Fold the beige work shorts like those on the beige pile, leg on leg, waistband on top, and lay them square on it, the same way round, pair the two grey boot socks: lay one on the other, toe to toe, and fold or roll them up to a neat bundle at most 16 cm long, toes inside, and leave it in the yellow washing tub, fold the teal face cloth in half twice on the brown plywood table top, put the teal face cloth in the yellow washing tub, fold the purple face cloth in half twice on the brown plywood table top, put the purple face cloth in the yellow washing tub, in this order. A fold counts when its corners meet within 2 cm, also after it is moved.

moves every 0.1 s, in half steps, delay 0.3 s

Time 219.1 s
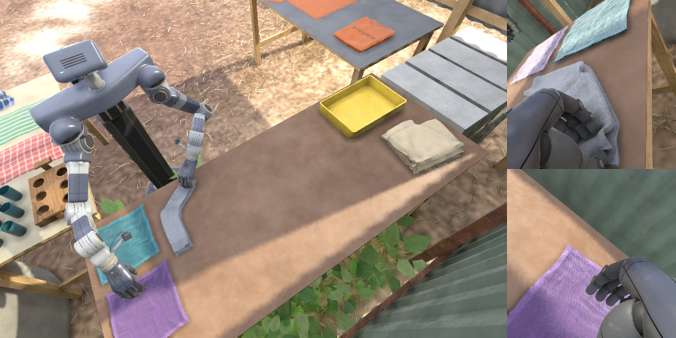C557 R368753297504600503558500418055t515512625i521582626m504582626r487582622l473584609e296736361 L390785421493599486545516588028t516471623i521429625m504425625r487428621l472426610e404766522

Lt501484494i499510497m500506498r500503500l501503500
L498502499t501486494i499510497m500506499r500503500
L497504501t501492497l500503500
L499504502t503483492i500514496m500506499r500502500
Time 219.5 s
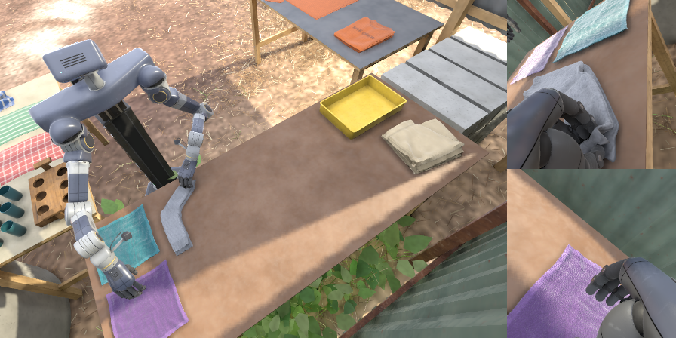C557 R368753297504600503558500418055t515512625i521582626m504582626r487582622l473584609e296736361 L390785421493599486545516588006t517456620i521438623m504431624r487433621l472431610e404766521

L499504502m500506499r500502500l500503500
L500506500t503479489i500517495m500506499r500503500
L498506499t503479488i499518494m500506499r500503500l500503500
Lt503477487i499519493m500506498r500503500
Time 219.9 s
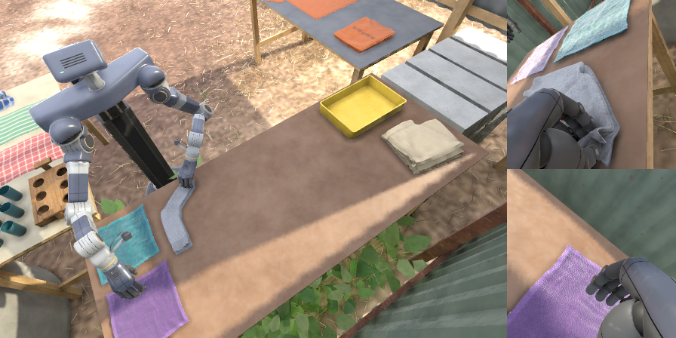C557 R368753297504600503558500418055t515512625i521582626m504582626r487582622l473584609e296736361 L389785420493599486545516588001t516454619i520439624m504436623r487436621l473434610e404766521

L498508499t503476487i499520493m500506498r500503500l500503500
Lt503476486i499520492
L497506501t504476486i498520492m501506498r500502500
Lm501506498l500501500
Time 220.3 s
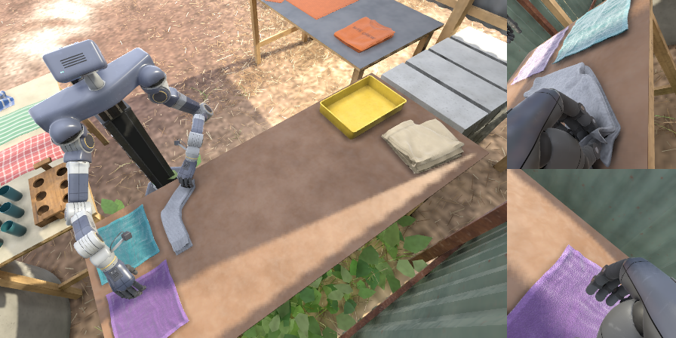C557 R368753297504600503558500418055t515512625i521582626m504582626r487582622l473584609e296736361 L389785420493599485545516588000t516453620i522439624m504440623r487440621l472438610e404766521

L497508501t504475486
Li498521492m500506498r500501500l500501500
hold
Lt503475485m500507497r500501500l500501500
Lt503475485r500502500l500502500
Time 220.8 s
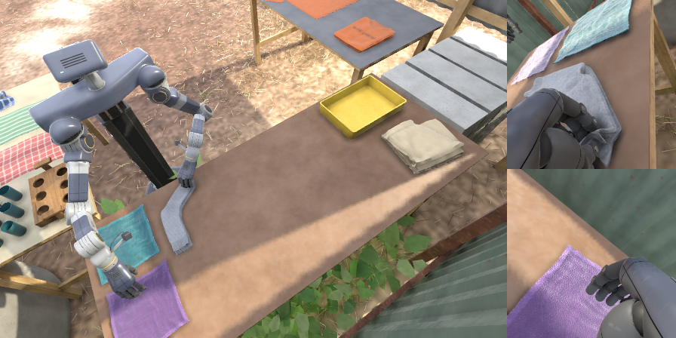C557 R368753297504600503558500418055t515512625i521582626m504582626r487582622l473584609e296736361 L389785419493599485544516588000t516453620i522440624m504440623r487442621l472440610e404766520

L498506504503502499500m500507497
hold
L498508504
Li493520492
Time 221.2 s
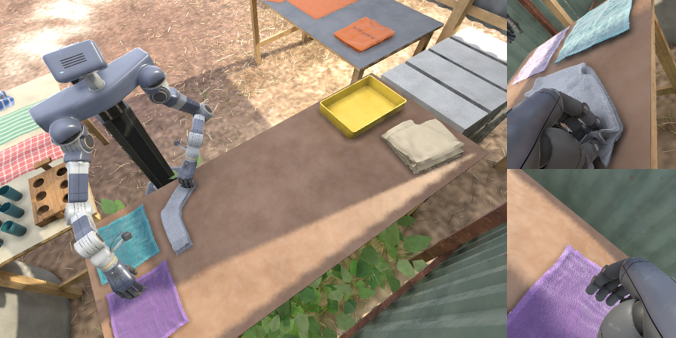C557 R368753297504600503558500418055t515512625i521582626m504582626r487582622l473584609e296736361 L389785419493599485544517588000t517452620i526441625m504441623r488444621l472442610e405766520

hold
Li495521491
Lt506475485i499522491m501507497
L500500500500500500500
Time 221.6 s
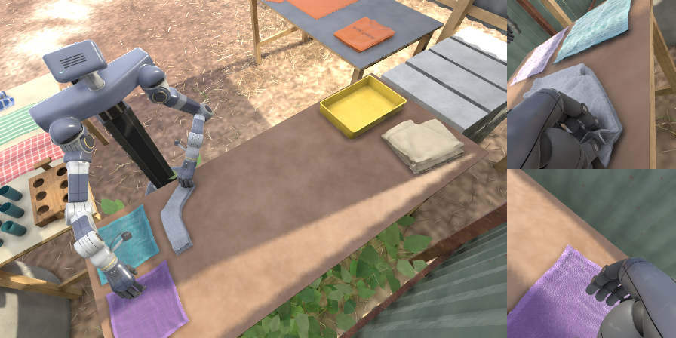C557 R368753297504600503558500418055t515512625i521582626m504582626r487582622l473584609e296736361 L389785419492599486545516588000t514451620i520440625m503441623r488445621l472443610e405766520

L502498501m502509497
L502498501501500498500i504523491
L502490501
L498480499
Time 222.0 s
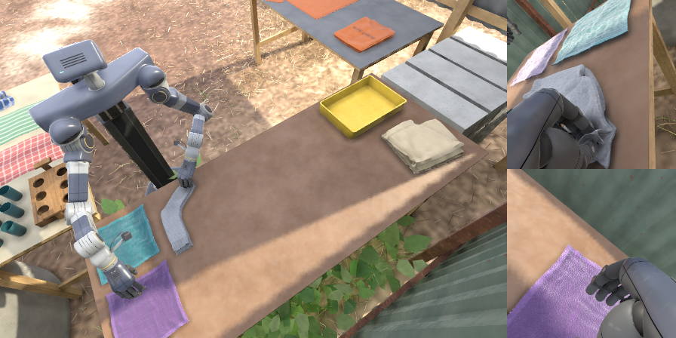C557 R368753297504600503558500418055t515512625i521582626m504582626r487582622l473584609e296736361 L389785419492599485545517588000t511451620i516439625m503440624r487445621l472443610e405766520

L496474498502498501500t506474485i498523490r500501500l500501500
L498472495502494501500m500509496
L499472493501492498500
L500474491501492498500m501510496r500501500
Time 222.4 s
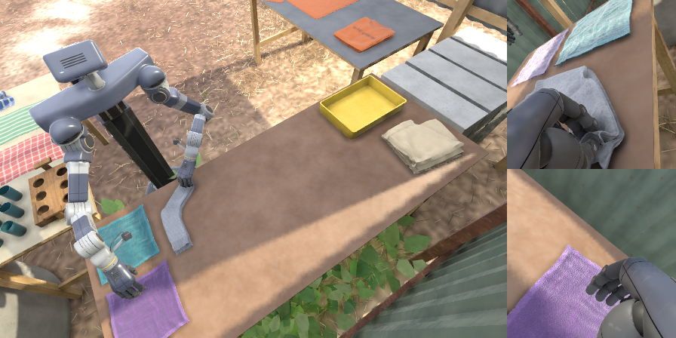C557 R368753297504600503558500418055t515512625i521582626m504582626r487582622l473584609e296736361 L389781419493599487545515588000t515451620i523441625m504440625r487445621l472443610e407765518

L498480490502492501500l500501500
L499484493500494500500
L499490497500496500500
hold
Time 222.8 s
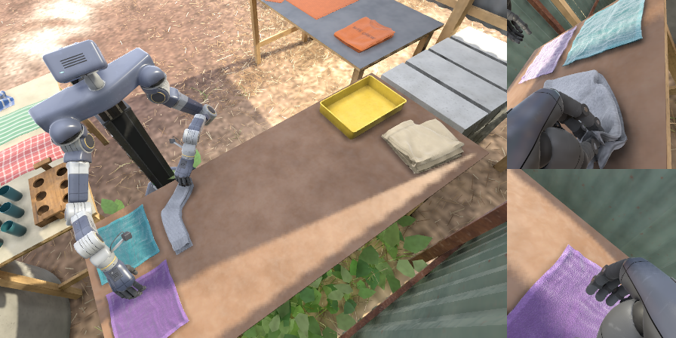C557 R368753297504600503558500418055t515512625i521582626m504582626r487582622l473584609e296736361 L389777417494599487540514591000t516450620i526442625m504440625r487446622l472444610e410764515

hold
L499500502
hold
hold
L499500502
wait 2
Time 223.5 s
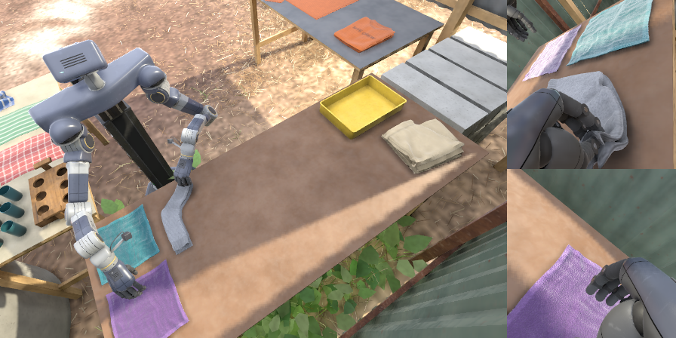C557 R368753297504600503558500418055t515512625i521582626m504582626r487582622l473584609e296736361 L389775416494599487538514592000t516450620i526442625m504440625r487446622l472445610e412763513

L498498499
L499494497500498500500
L499488493500494500500
L499482488500492500500
L500476482500490500500
L500472478500488500500
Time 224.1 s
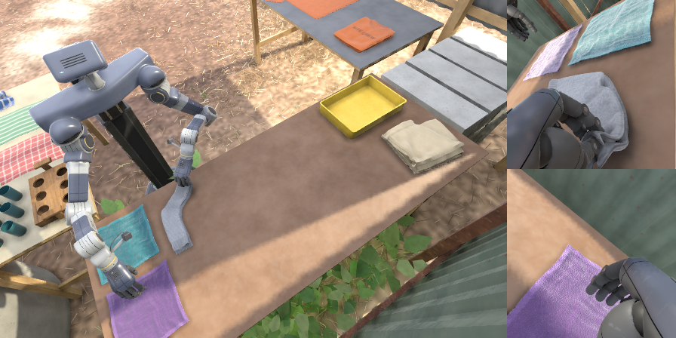C557 R368753297504600503558500418055t515512625i521582626m504582626r487582622l473584609e296736361 L389774415494599488536514592000t516450620i526442625m504440625r487446621l472445610e412763512

L499472475501486498500
L498472472501484498500
L497476470500482500500
L498480468500484500500
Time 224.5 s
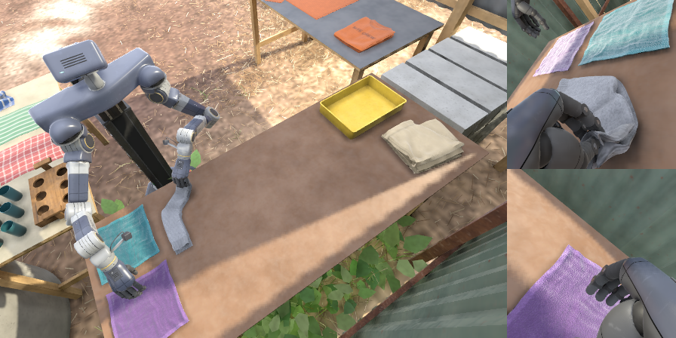C557 R368753297504600503558500418055t515512625i521582626m504582626r487582622l473584609e296736361 L389768409495599488528513595000t516450620i526442625m504440625r487446622l472445610e417760505

L498482468500484500500
L498484468500484500500
L498486468500484500500
L499486466500484500500
